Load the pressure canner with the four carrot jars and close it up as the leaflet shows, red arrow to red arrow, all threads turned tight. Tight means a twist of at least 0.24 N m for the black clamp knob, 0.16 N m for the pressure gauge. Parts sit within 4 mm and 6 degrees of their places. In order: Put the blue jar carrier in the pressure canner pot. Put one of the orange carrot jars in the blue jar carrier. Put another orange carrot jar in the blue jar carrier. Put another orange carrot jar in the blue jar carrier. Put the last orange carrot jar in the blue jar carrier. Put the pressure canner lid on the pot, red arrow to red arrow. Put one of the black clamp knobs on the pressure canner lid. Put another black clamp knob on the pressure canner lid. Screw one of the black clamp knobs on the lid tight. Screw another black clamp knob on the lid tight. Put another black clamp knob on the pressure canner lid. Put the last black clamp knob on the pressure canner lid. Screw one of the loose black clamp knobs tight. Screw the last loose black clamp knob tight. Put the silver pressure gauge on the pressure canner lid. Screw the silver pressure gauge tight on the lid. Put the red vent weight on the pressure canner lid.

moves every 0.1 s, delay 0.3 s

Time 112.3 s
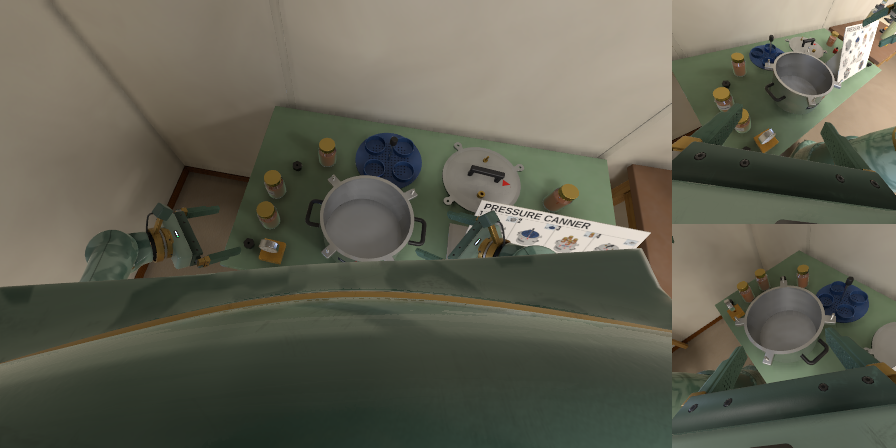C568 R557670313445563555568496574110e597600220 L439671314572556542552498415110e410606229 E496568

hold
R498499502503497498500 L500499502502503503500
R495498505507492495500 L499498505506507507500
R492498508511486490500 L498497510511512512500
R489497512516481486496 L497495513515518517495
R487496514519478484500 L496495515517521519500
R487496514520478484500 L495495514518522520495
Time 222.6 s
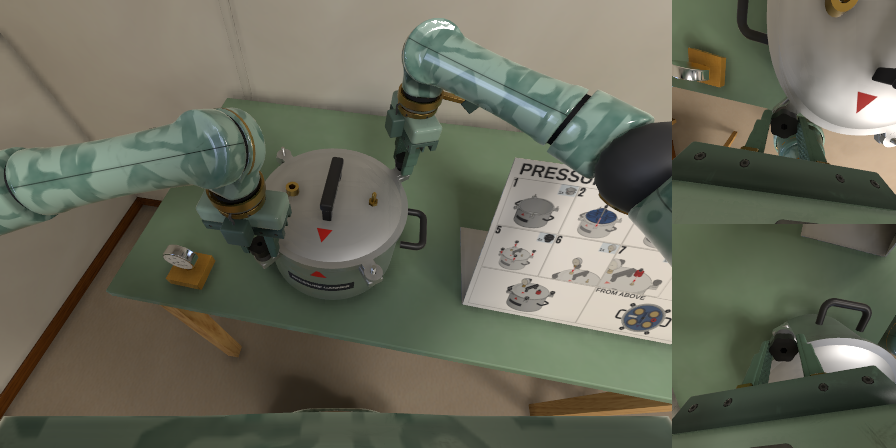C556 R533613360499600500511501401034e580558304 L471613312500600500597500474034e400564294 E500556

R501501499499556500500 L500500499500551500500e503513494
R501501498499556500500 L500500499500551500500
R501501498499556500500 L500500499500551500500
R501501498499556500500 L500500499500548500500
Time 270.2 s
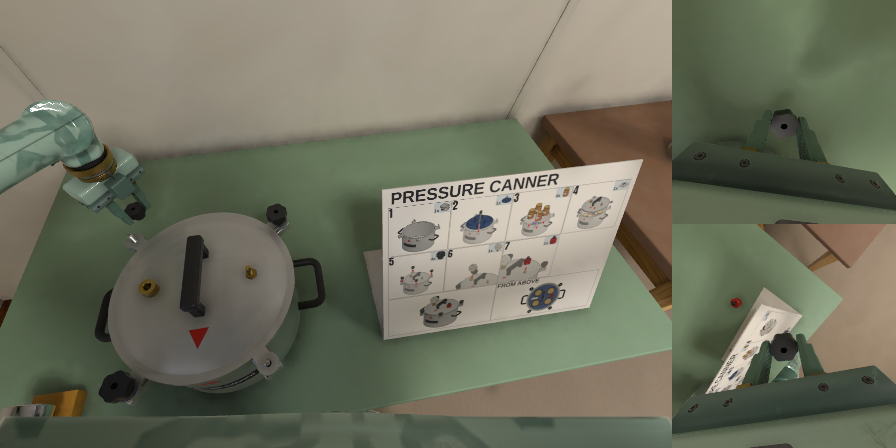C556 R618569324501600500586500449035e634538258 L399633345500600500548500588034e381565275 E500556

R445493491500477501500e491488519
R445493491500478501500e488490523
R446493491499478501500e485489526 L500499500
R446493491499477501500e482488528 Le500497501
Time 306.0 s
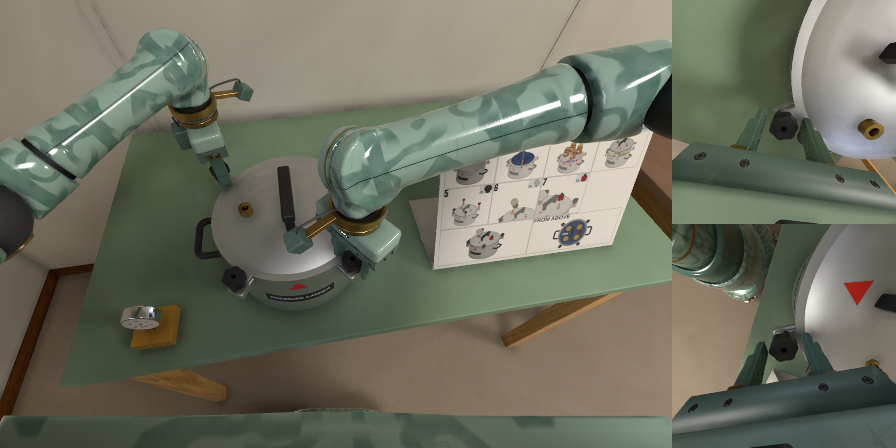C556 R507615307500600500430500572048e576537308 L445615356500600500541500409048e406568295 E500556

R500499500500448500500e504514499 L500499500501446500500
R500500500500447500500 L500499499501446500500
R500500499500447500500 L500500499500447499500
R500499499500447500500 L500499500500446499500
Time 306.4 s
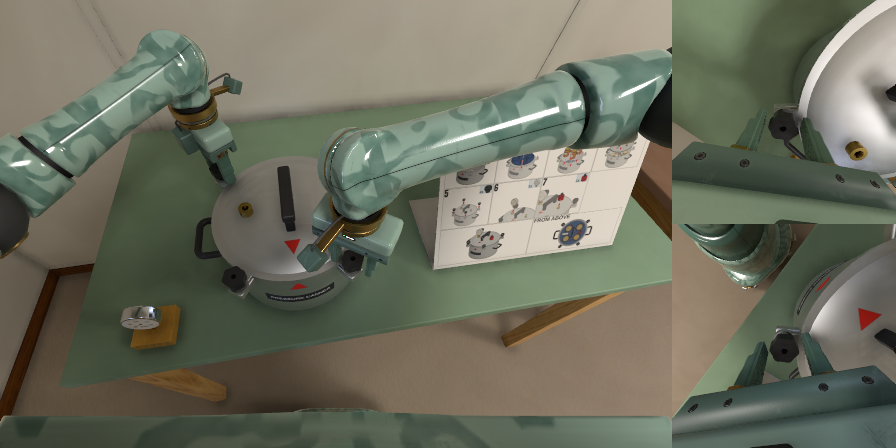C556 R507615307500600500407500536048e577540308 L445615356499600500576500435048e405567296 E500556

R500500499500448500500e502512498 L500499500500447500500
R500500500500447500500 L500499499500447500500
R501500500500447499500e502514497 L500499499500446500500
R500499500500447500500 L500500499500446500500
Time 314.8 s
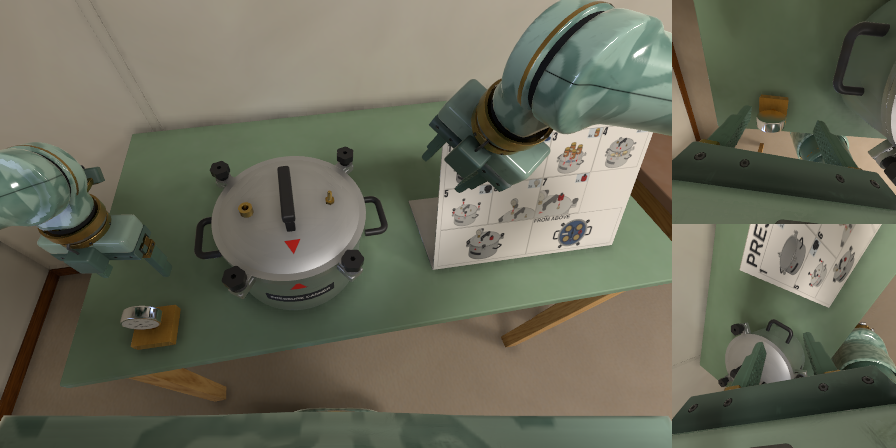C556 R540582328491590542573535442053e614543289 L418621304499600500600501504090e367556256 E500556

R526479517513479488500 L498501497499499500500
R527478517513479487500
R527478516513479487500
R527478516514480486500
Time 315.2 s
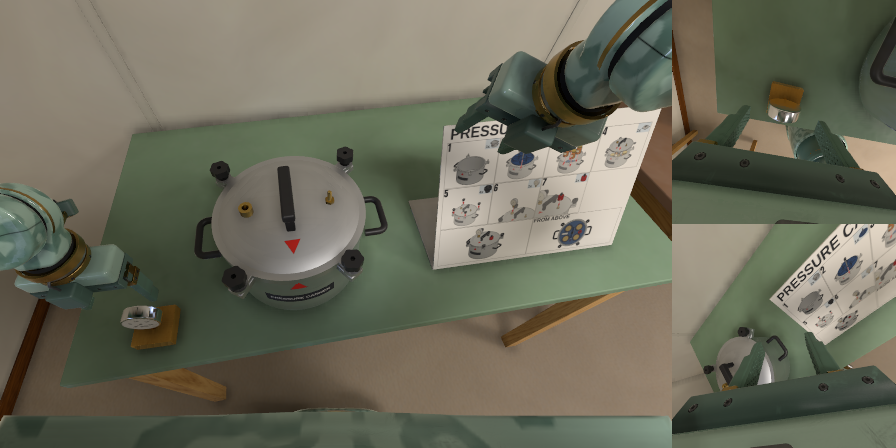C556 R552572335488582555593529477057e622543279 L413625296499600500599501513090e364550247 E500556

R525479515514482486503
R519483512511486488500
R513488508507490492500
R506494504504495496500
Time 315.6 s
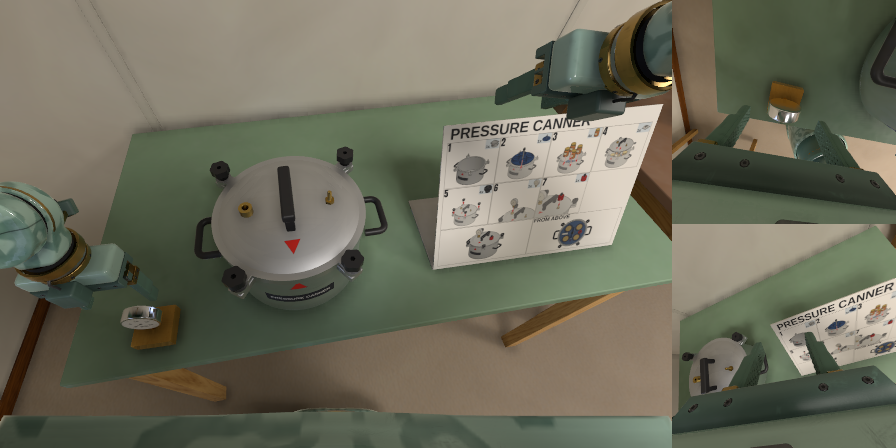C556 R563563342485573567599511510058e629543269 L413624296499600500599501514090e364550247 E500556

R503498501
hold
hold
L500500499
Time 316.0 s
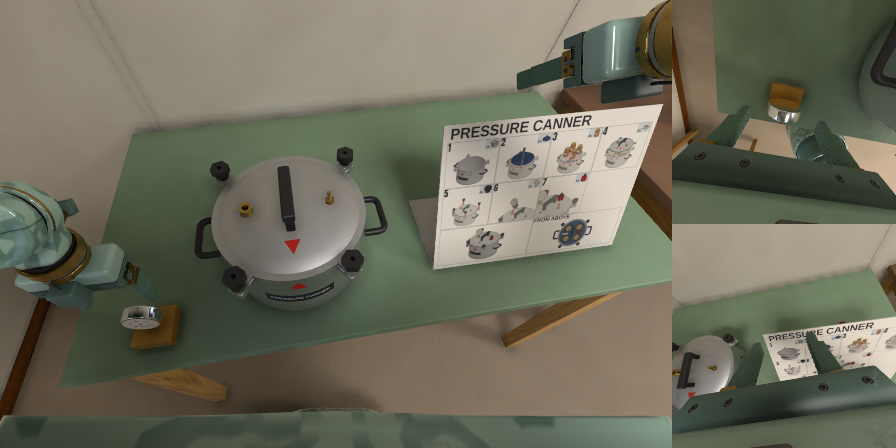C556 R568559345484568572597499522060e632542264 L413624296499600500599501514090e364550247 E500556

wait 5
L499500500
hold
hold
L500502499
L501511496500500499500
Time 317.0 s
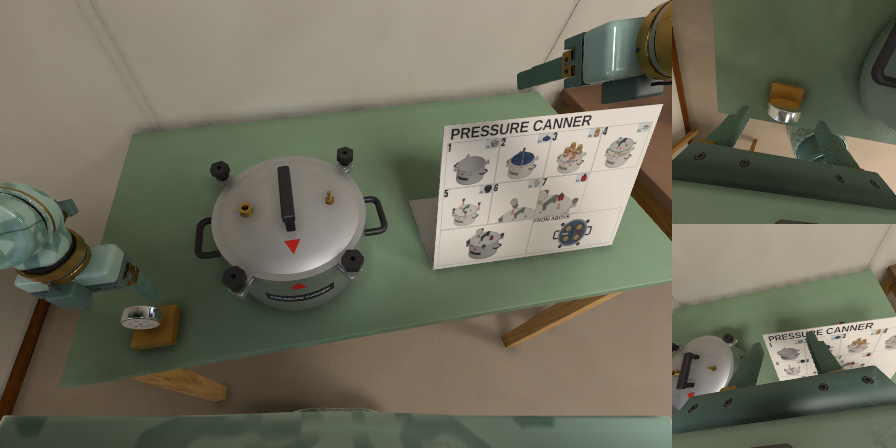C556 R568559345484568572597500522060e632542264 L413625296499600500599501513090e364550247 E500556

L503522494501500499494
L503531493
L502534493500501500487
L501529496
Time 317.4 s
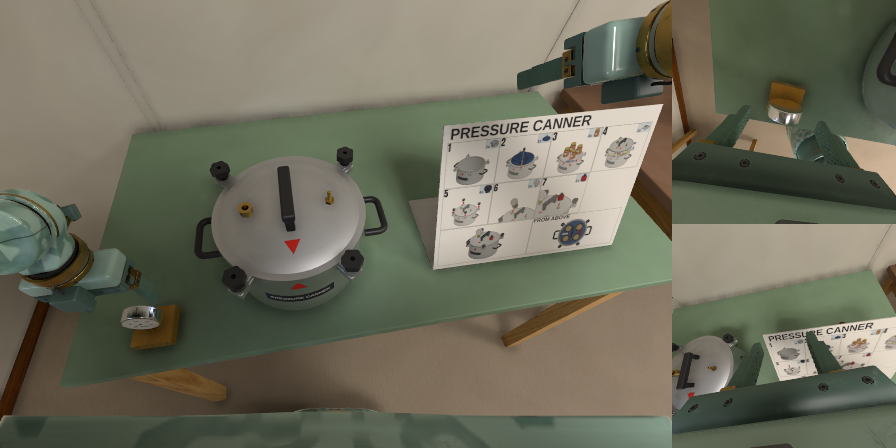C556 R568559345484568572597500522060e632542264 L413628295500600500599500514090e364551246 E500556

L500520499
L501510500
L500503500
L500500499
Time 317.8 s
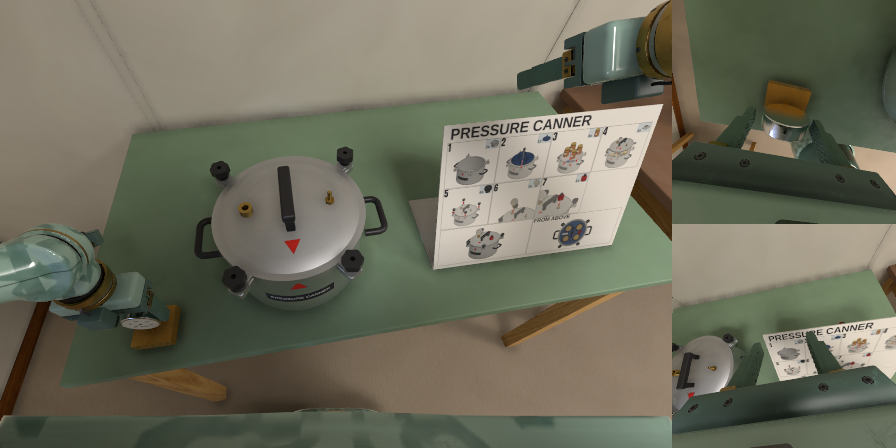C556 R568559345484568572597500522060e632542264 L414641293500600500599500513076e365556247 E500556

L500499499500500500460
L500499500500500500460
L500500500500500500460
L500500500500500500490
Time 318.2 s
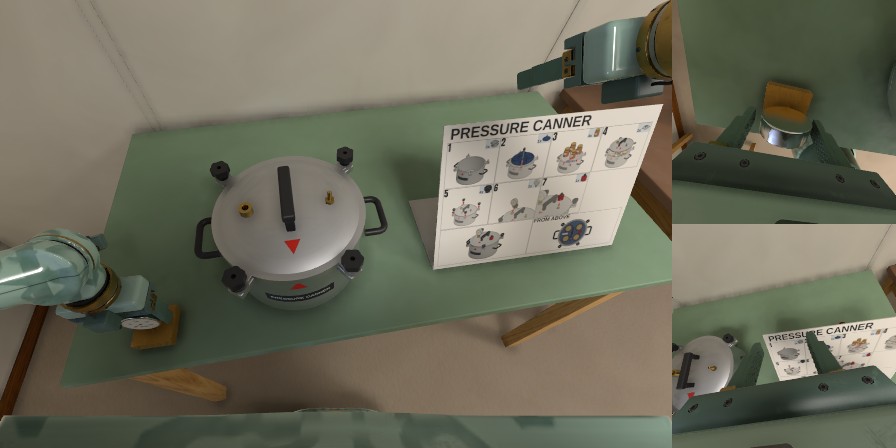C556 R568559345484568572597500522060e632542264 L414643293500600500599500513073e366558248 E500556

L500500500500500500490
L500500500501500499490
hold
L500500500500500500500
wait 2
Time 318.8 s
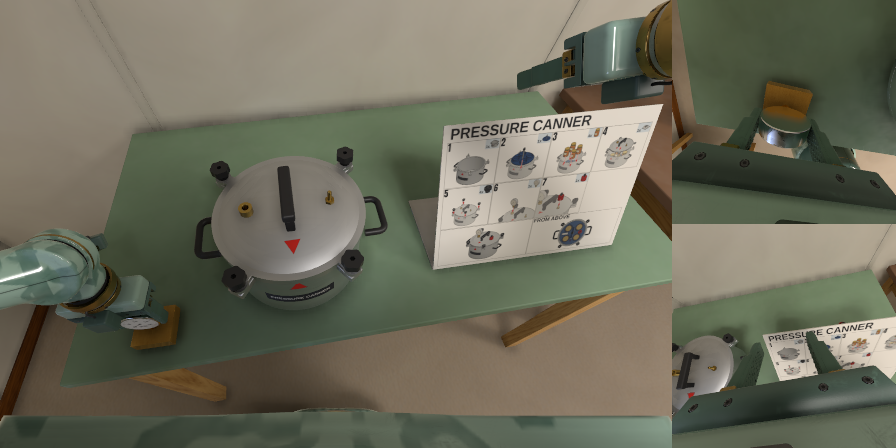C556 R568559345484568572597500522060e632542264 L414643293500600500599500513061e366558247 E500556

hold
L501485500
L502470501
L506457504
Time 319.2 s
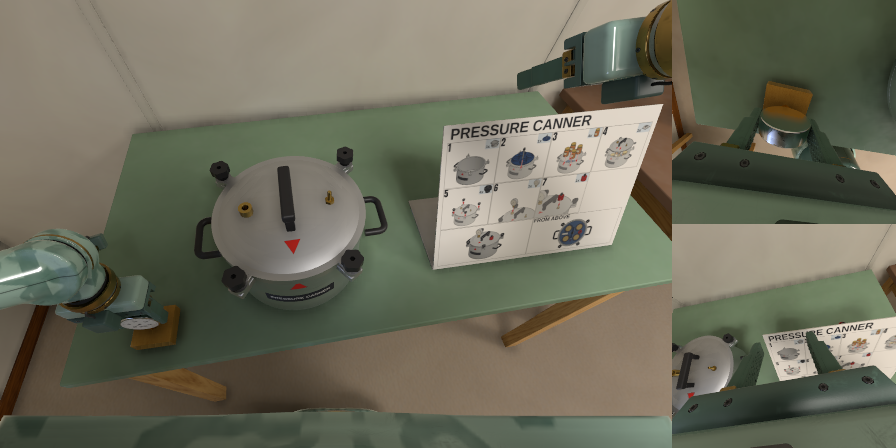C556 R568559345484568572597500522060e632542264 L414643293500600500599500513061e366558247 E500556

L512451508500499500500
L517448513
L522452517499499500500
L529459522
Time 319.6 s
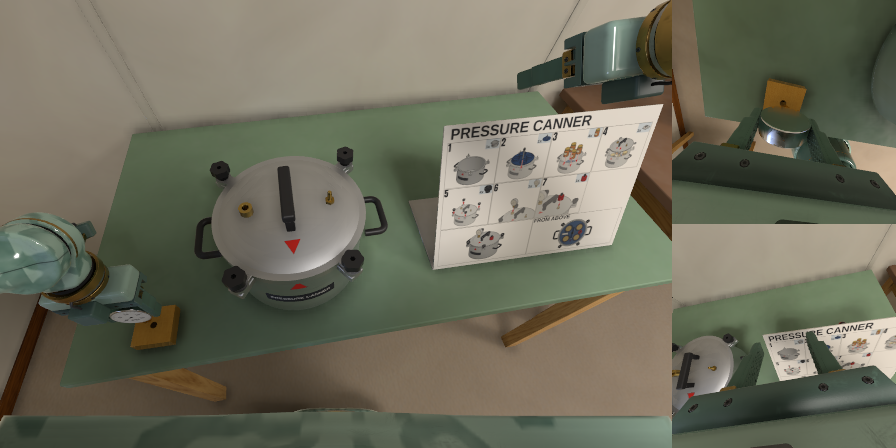C556 R568559345484568572597500522060e632542264 L416632293500600500599499513061e365553247 E500556

L535466526
L539473529500499500500
L541477531
L542478532500499500500
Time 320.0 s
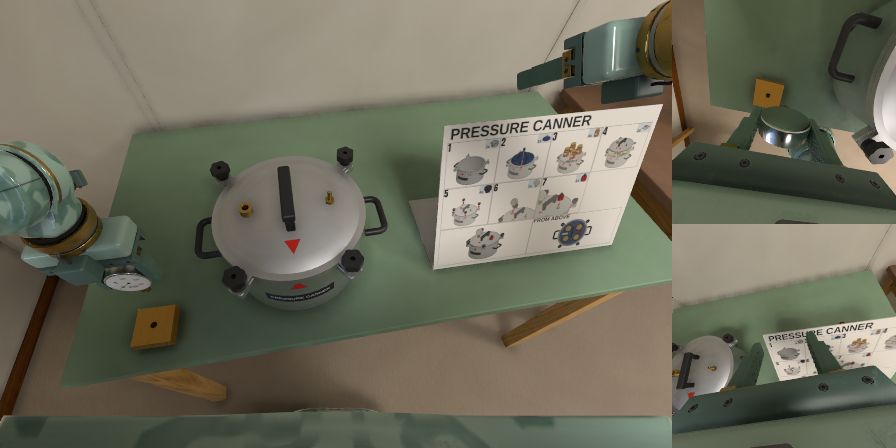C556 R568559345484568572598499522060e632542264 L425611301500600500599500514061e367554256 E500556

L541479532
L541479531501499500500
L540479529
L532483524
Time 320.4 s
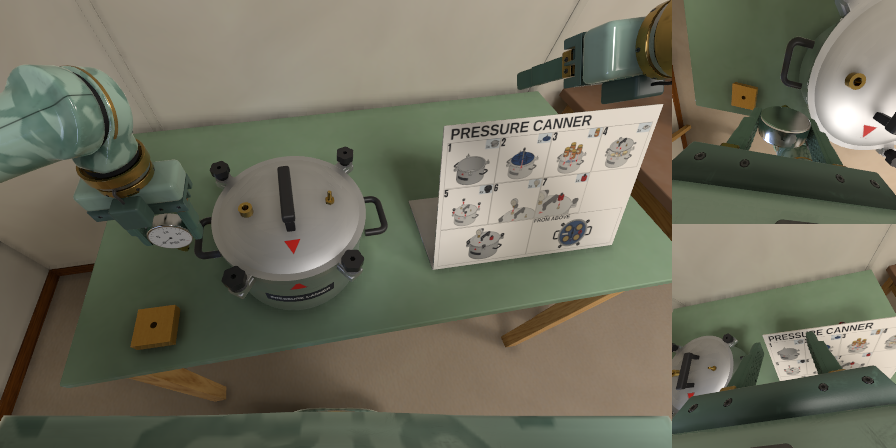C556 R568559345484568572598499522060e632542264 L442601314500600500599500516061e380557278 E500556

L523488517
L511494509
L503497502
L500499500500499500500
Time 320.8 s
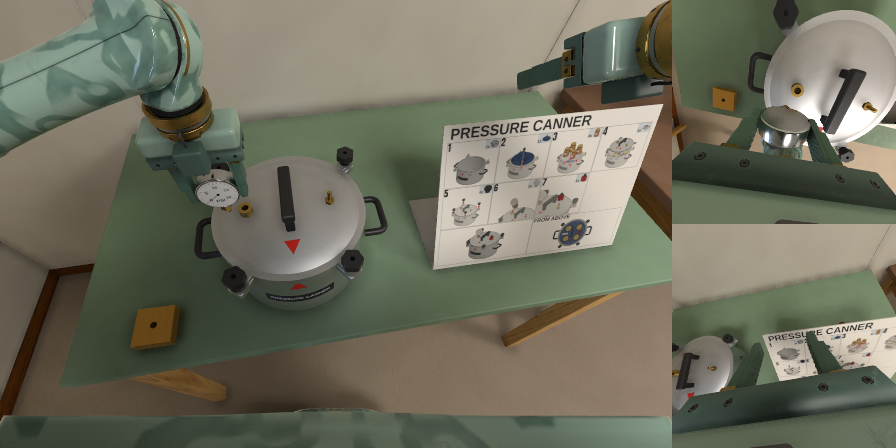C556 R568559345484568572598500522060e632542264 L458593326500600500599500516061e395552294 E500556

L499499499500499500500
hold
hold
L500500500
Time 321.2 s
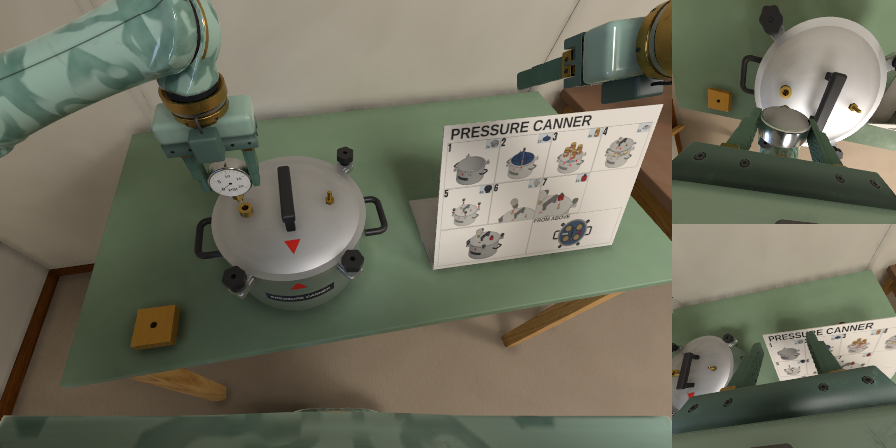C556 R568559345484568572597500522060e632542264 L462591328500600500599500517061e398551297 E500556

hold
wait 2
L499507504500501500500
L498516508500502500500
L498519508500503500500
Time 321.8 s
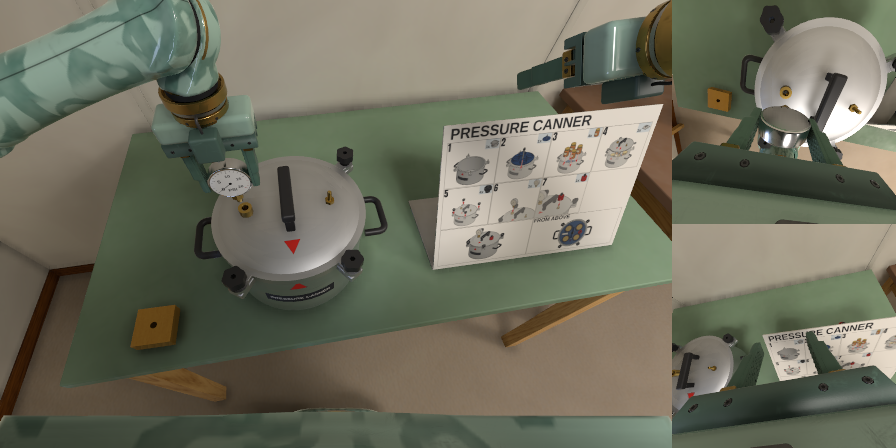C556 R568559345484568572597500522060e632542264 L462591328500600500599500517061e398551296 E500556

L499516507
L500509503
hold
hold
